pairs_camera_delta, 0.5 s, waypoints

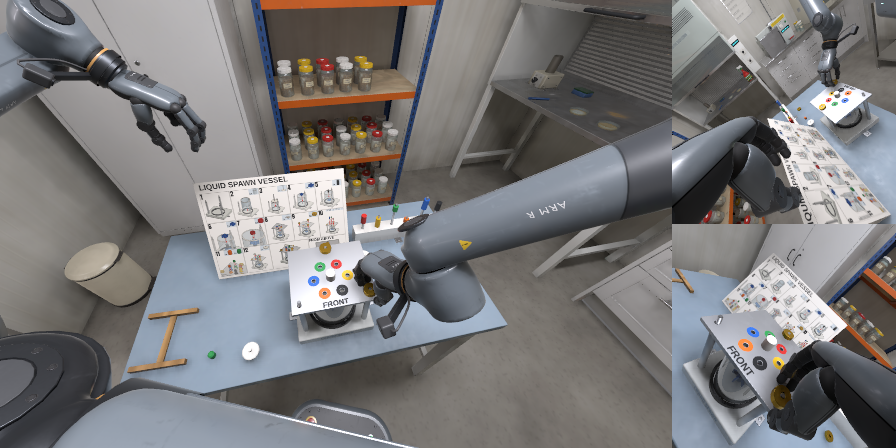R 75 141 509, -2 64 77, -49 -68 55, 35, tips 17 21 123, 26 72 125, 6 72 125, -13 40 66. L -330 -170 501, 0 67 74, -99 12 -10, 40, tips 16 -18 123, 26 -75 125, 6 -75 125, -13 -40 67. Base. Head 10 48. Camera 671, 0 -67 -74

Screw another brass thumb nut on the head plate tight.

R: position x=+0 y=-1 z=+1 rotation rx=-0.2 ry=-1.3 rz=-1.1 thumb thumb_x=+0 thumb_y=+0 thumb_z=+0 index index_x=+0 index_y=+1 index_z=+0 middle middle_x=+0 middle_y=+1 middle_z=+0 ring ring_x=+0 ring_y=+0 ring_z=+0 | L: position x=-1 y=+0 z=+1 grip=+1 thumb thumb_x=+0 thumb_y=+1 thumb_z=+0 index index_x=+0 index_y=+0 index_z=+0 middle middle_x=+0 middle_y=+0 middle_z=+0 ring ring_x=+0 ring_y=+0 ring_z=+0 | base forward=+0 left=+0 turn_left=+0.0
